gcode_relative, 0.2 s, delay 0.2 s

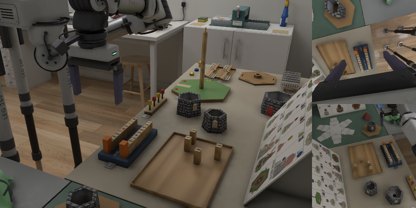R 558 -182 204, 0 0 -100, -100 -3 0, 110. Camera 987 -705 495, -41 80 -43, 89 46 0

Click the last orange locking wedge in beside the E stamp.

M2
